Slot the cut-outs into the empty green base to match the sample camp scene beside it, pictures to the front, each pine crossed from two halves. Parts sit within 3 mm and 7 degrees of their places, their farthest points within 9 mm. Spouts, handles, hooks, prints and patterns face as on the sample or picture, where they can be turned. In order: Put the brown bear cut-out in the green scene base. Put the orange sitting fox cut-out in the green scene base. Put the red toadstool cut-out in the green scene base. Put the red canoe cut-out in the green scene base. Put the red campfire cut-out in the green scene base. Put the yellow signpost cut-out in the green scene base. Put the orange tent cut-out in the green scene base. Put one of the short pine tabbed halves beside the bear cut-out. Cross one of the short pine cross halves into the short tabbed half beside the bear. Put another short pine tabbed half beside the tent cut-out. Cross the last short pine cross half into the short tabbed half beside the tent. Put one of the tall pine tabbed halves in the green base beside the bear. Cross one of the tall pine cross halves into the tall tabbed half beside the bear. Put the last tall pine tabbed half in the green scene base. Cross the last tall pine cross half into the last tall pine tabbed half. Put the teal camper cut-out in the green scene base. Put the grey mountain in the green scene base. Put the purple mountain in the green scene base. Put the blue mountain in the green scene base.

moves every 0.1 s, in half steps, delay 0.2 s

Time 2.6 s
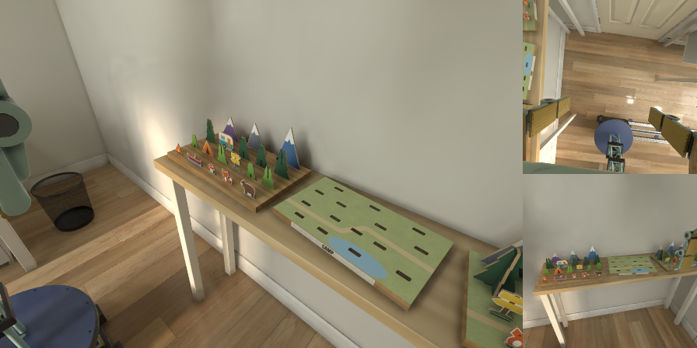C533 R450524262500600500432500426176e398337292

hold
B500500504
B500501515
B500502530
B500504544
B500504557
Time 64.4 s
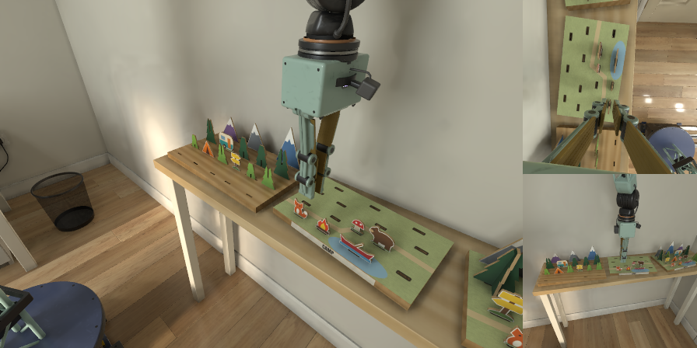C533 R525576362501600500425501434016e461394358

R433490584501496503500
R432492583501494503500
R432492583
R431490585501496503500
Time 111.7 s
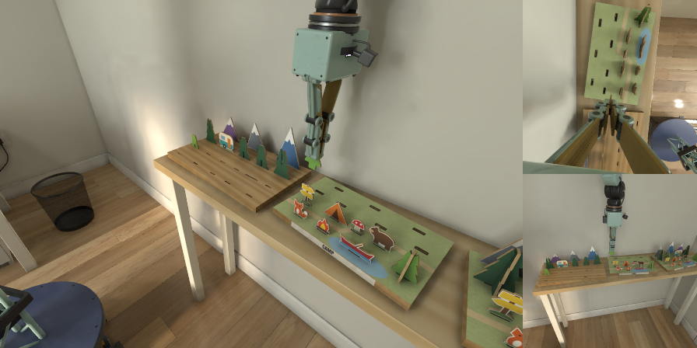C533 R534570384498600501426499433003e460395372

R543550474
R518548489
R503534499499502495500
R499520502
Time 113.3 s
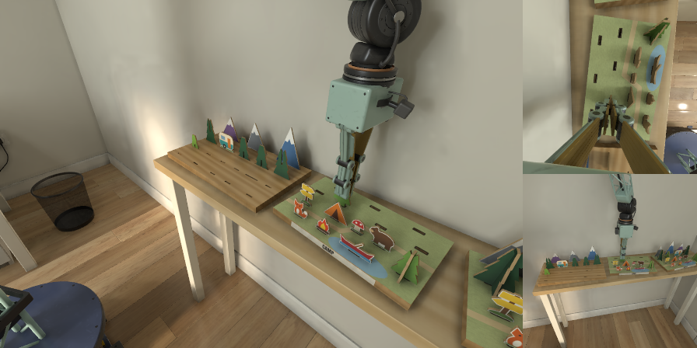C533 R549589374500600500424500435003e469417366

hold
R500504500
hold
hold
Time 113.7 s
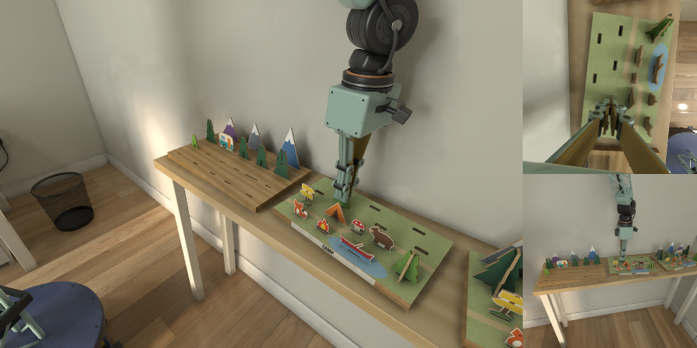C533 R549592374500600500424500435003e470419366

R499504502500500500510
hold
hold
hold
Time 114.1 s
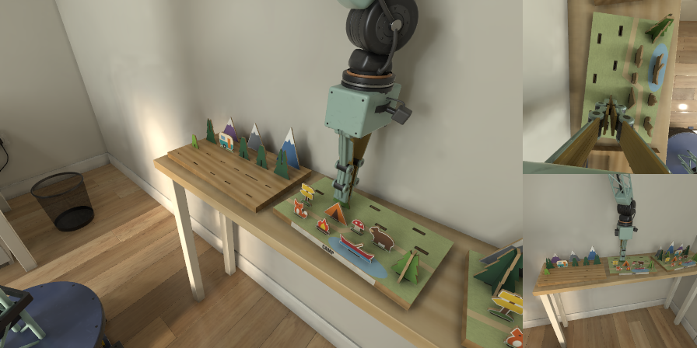C533 R549592374500600500424500435003e470419366

hold
hold
hold
hold
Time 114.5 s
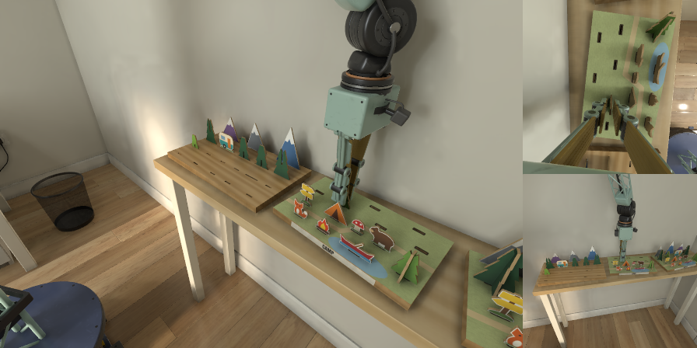C533 R548592374500600500424500435016e470419366

hold
R500488500500500500521
R501472498
R500444500
R495426501500498500500
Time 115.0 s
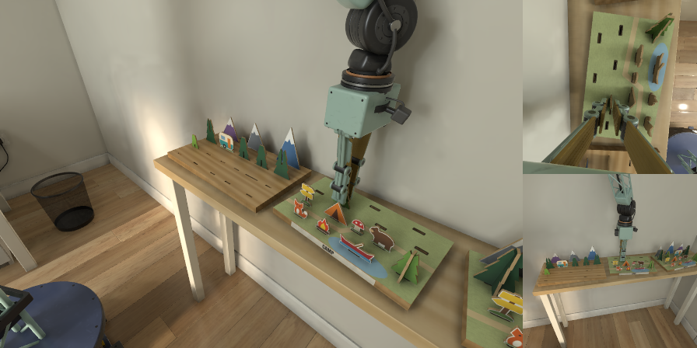C533 R548591374500600500424500435017e470419366

R478420515499490502500
R459424532501480503500
R435444548501470503500
R420464558499462502500
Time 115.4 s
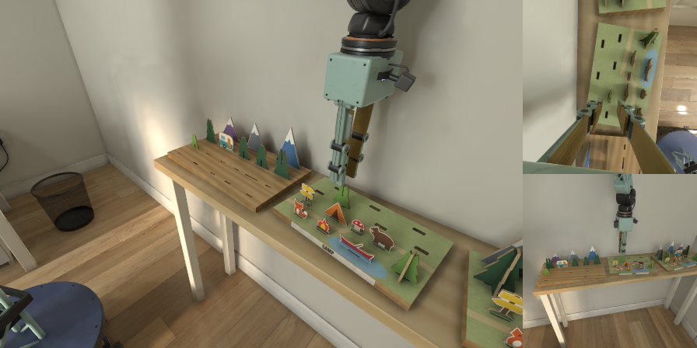C533 R546576376501600500428501431037e466407366

R413482563499460502500
R415490564500460504500
R413496563500460504500
R415500564500460504500
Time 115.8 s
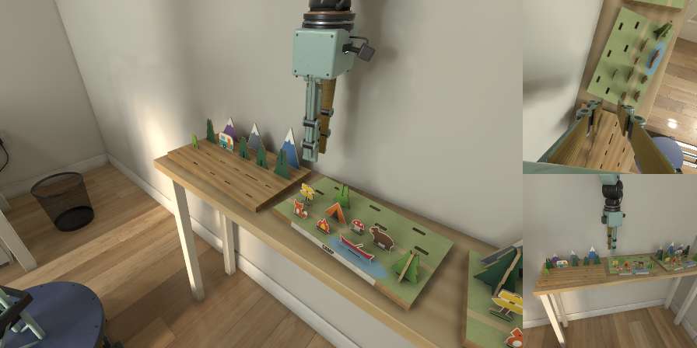C533 R529569388502600500448501415037e458391374

R412502565500460504500
R415500564500460504500
R415500564501460503500
R415502564501460503500
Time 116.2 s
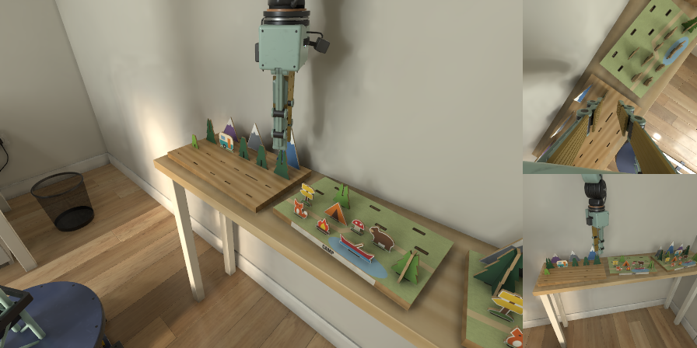C533 R512569401502600500475500403037e452384385

R414502561500460504500
R414502561500460504500
R416500562501460503500
R415500564501460503500
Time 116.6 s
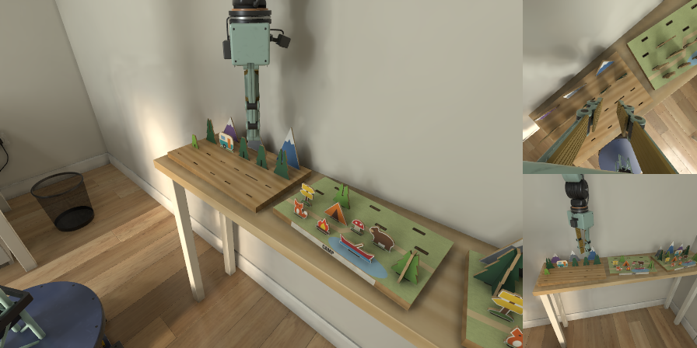C533 R494569414501600500504500400037e445378396

R415500564501462503500
R415502564501462503500
R416502562501460503500
R414502561500460504500
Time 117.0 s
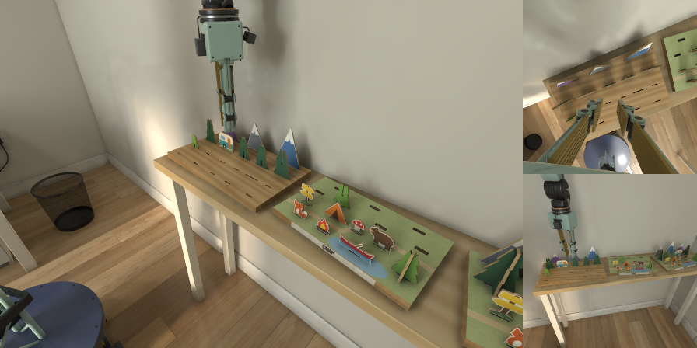C533 R476569427502600500532499405037e438374408

R413506563500460504500
R416514562502462504500
R422530559502464504500
R435544548501468503500
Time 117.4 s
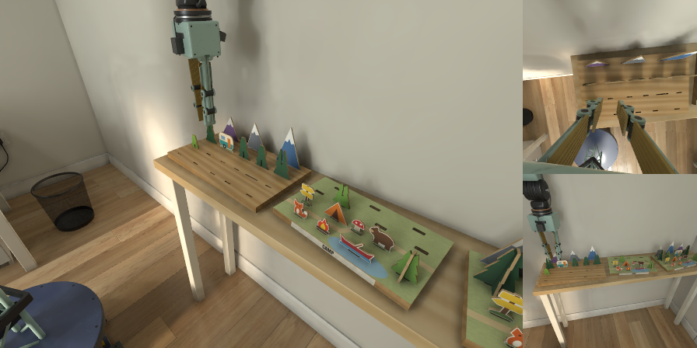C533 R458570440501600499558499419037e429372421

R459552532501480503500
R483548513
R497534501
R500520500
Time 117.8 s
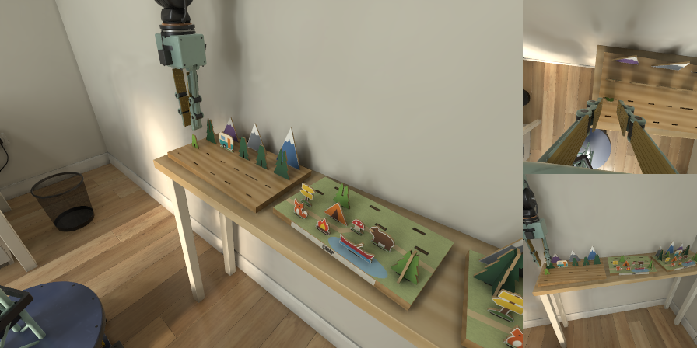C533 R446579449501600499573499431037e425378434

R502506501
hold
hold
hold
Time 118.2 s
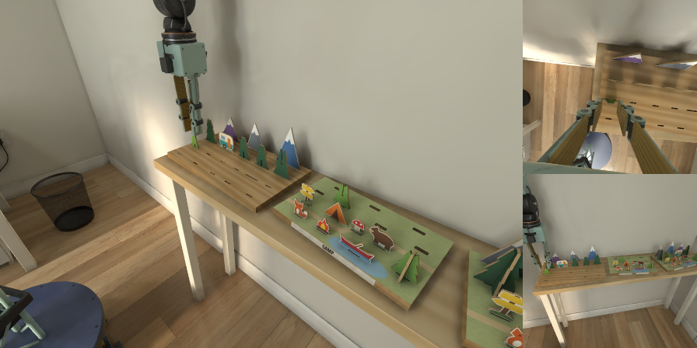C533 R446582449500600500572500431037e427382435

R500510500
R501522498
R501534498
R501536498
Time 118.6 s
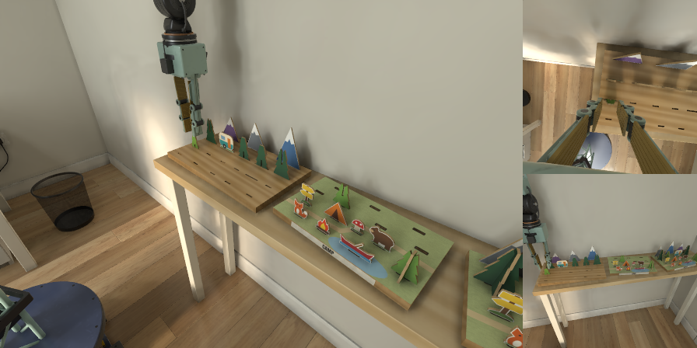C533 R446583449500600500572500431037e428382435

R500530500
R500520500
R500510500
hold
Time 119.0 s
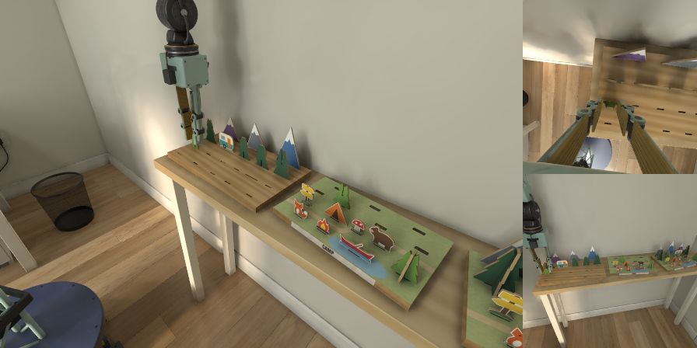C533 R446590449499600500572500431037e431389437

hold
hold
R500500500500500500463
hold
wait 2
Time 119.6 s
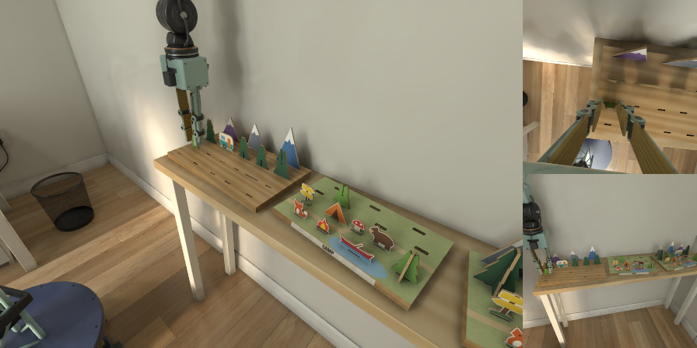C533 R446591449500600500572500431037e431390437

hold
hold
hold
hold
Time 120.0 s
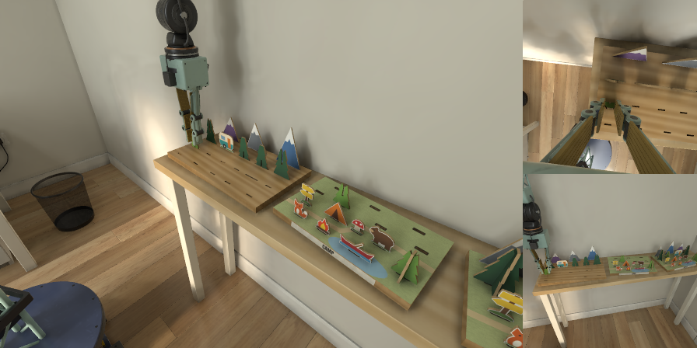C533 R446591449500600500572500431023e431390437

R500488500
R501474498
R502450497
R509436492500504500500
R533430475500516500500
R559438458499528502500
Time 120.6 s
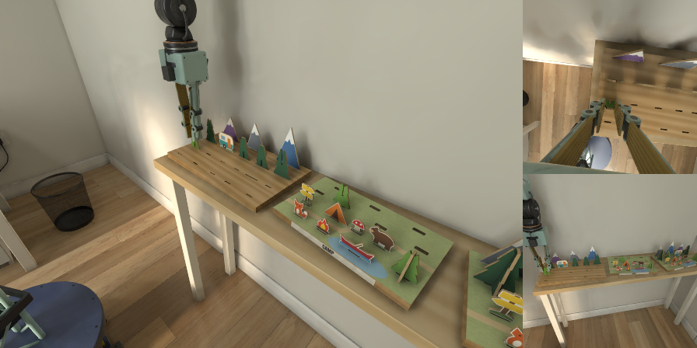C533 R447586448500600501572500431023e429385435

R579454444499534502500
R583470439499538502500
R584480438498540499500
R584486438498540499500
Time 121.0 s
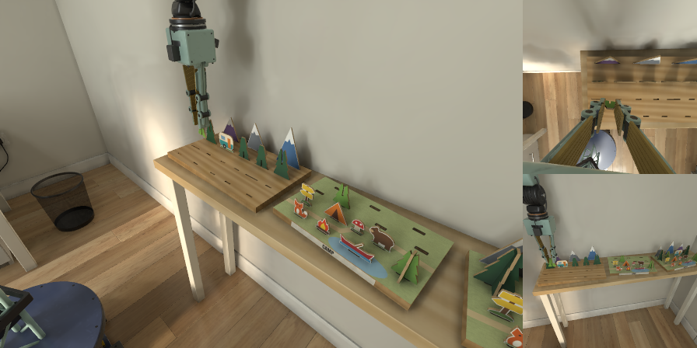C533 R457573441500600501560501420023e430375423

R583486439499538497500
R584486438498538496500
R584486438498538496500
R583486439498538496500
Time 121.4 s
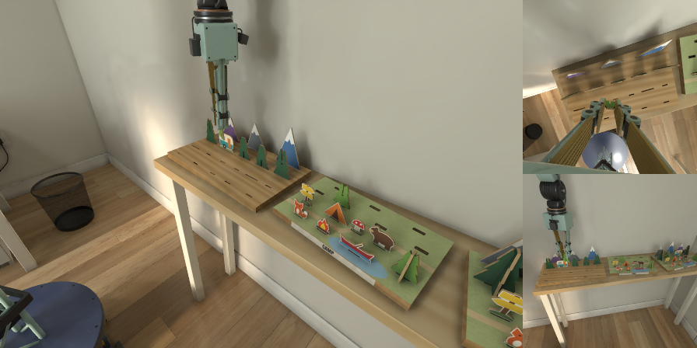C533 R474569428499600501534502406023e437374409

R583488439499538497500
R583486439499538497500
R584486438499538497500
R584486438499540497500
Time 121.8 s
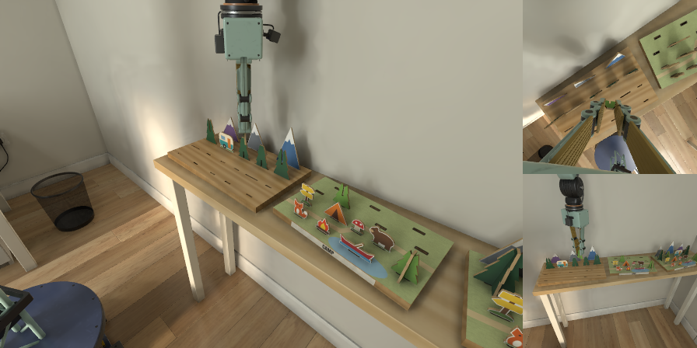C533 R492566415499600501507501400023e443376397

R583486439498540499500
R583486439497538498500
R583488439498538496500
R583488439498538496500
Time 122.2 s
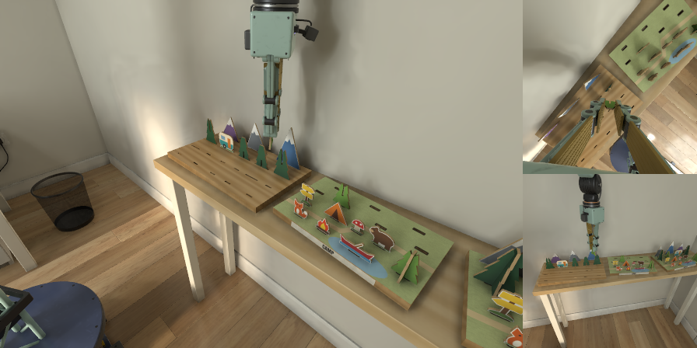C533 R509563403499600501478501402023e449379386

R583486439499538497500
R583488439499538497500
R583494439499538497500
R583502439498538496500
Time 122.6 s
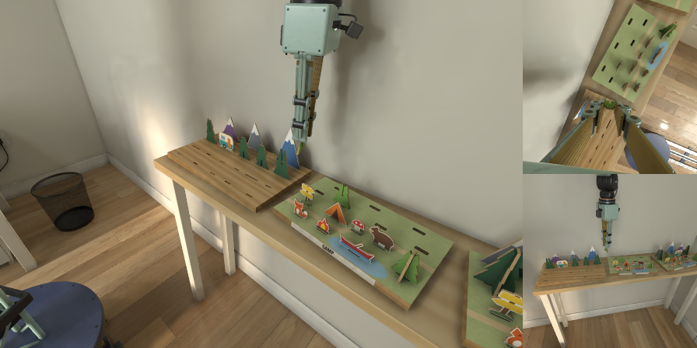C533 R527560390499600500452500412023e454384376

R576520444498534496500
R564536454499528495500
R538548474499518495500
R515546490
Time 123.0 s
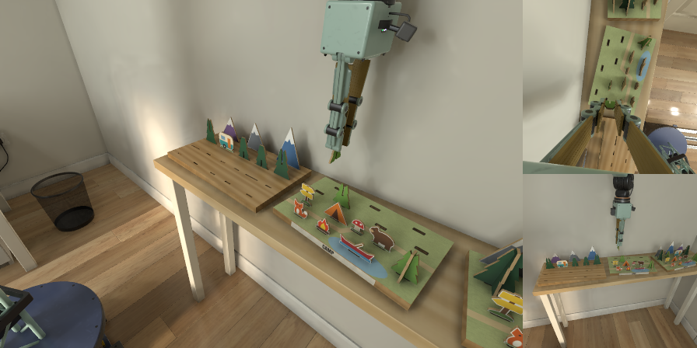C533 R544560378498600500431499428023e460394368

R503532499499502495500
R499518502
R499508502
hold
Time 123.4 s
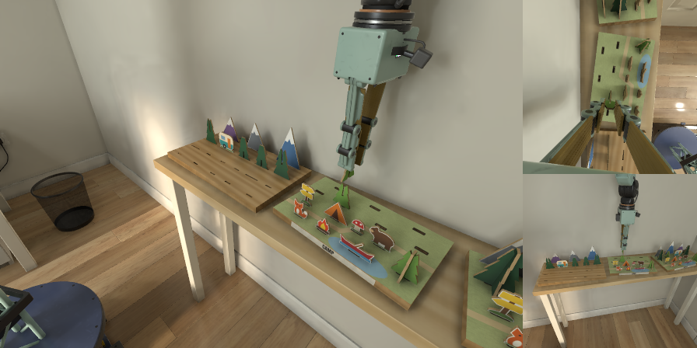C533 R549569374500600500425500434023e464402366

hold
hold
R497510501
R497522501
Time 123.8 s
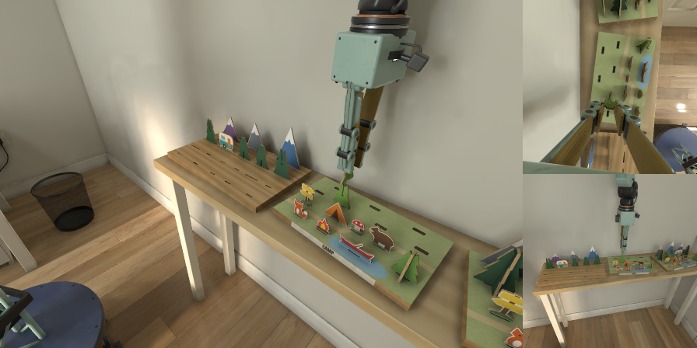C533 R549570374501600500425500434023e464403366

R497538501
R500546500
R500550500
R500554500
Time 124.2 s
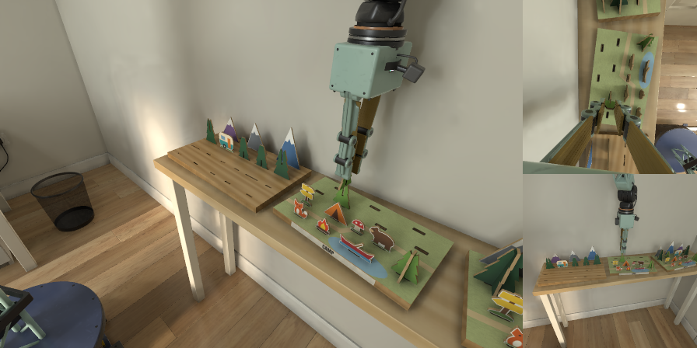C533 R548575374500600500425500434023e465406366

R500548500
R500544500
R500532500
R500518500
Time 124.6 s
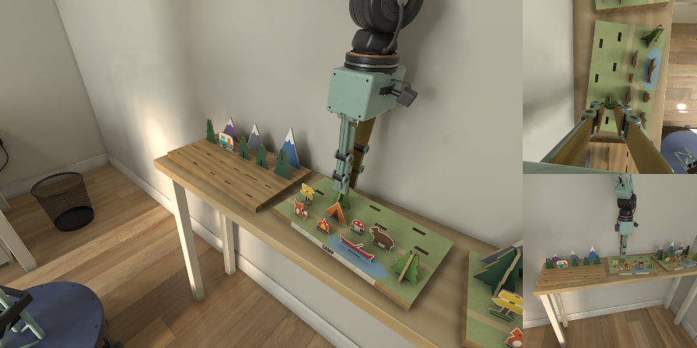C533 R549585374500600500425500434023e468413366

hold
R500502500
hold
hold
R500502500500500500513
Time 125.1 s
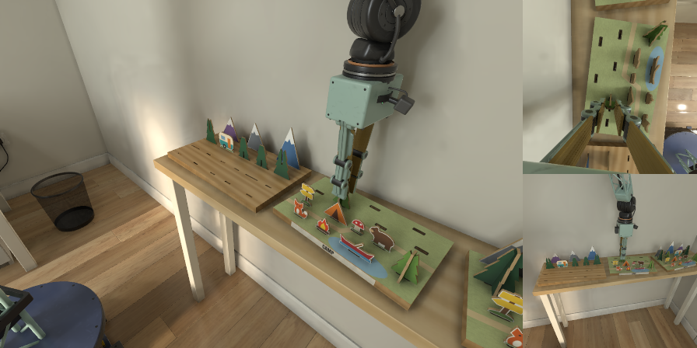C533 R549587374500600500425500434023e469416366

hold
hold
hold
hold
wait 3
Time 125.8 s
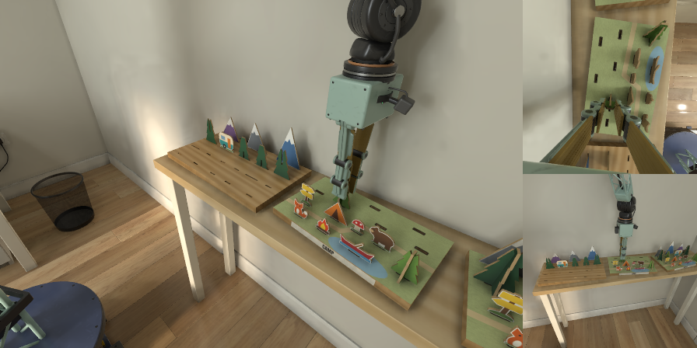C533 R549587374500600500425500434025e469416366

R500498500
hold
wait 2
R500490500
R500478500
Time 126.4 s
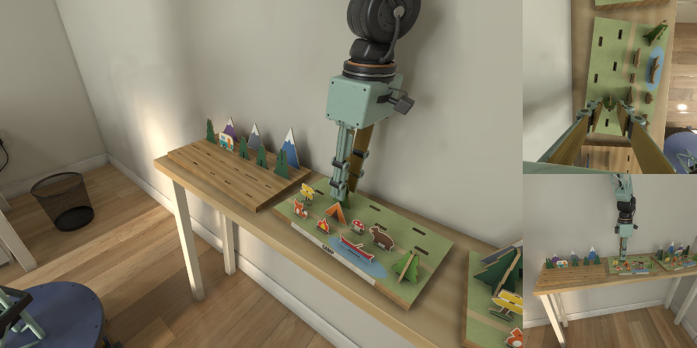C533 R549587374500600500425500434037e469416366

R497456501
R494440506
R480430519500498500500
R461434535
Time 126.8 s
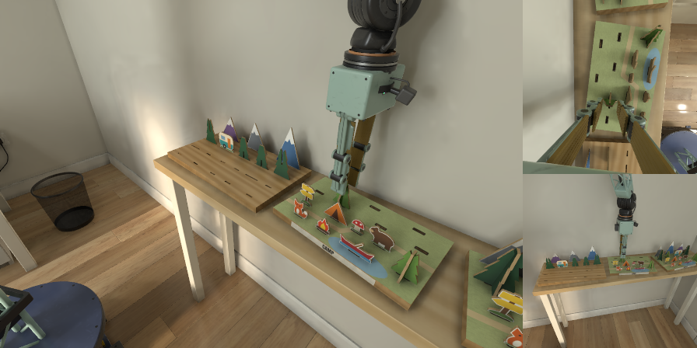C533 R548581374501600500425501434037e468412366

R442446552501496503500
R431458564501494503500
R425472570500492504500
R424478572500492504500
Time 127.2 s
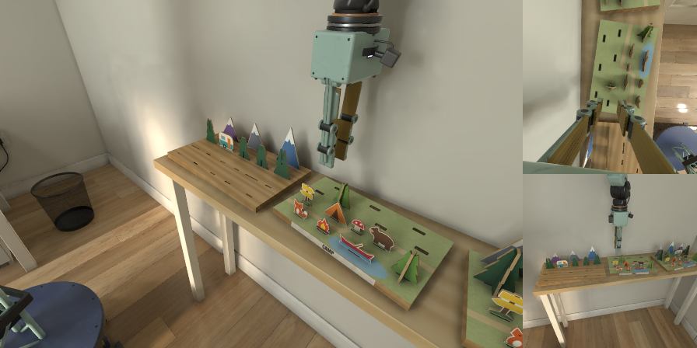C533 R539569382502600500426502433037e462397370

R424486572500492504500
R425494570501494503500
R437512558501496503500
R454528543
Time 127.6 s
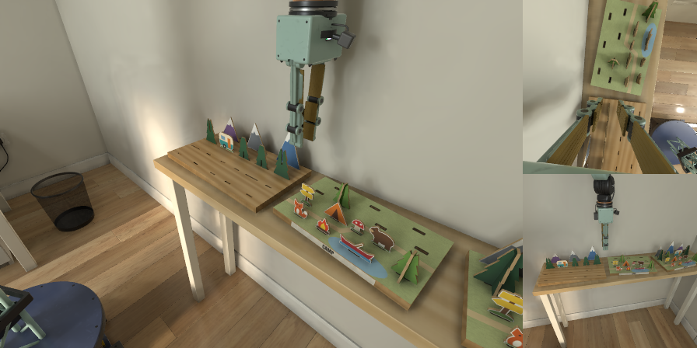C533 R523565397502600500430501429037e454386380

R475538523
R492536509
R500524500
R501516498
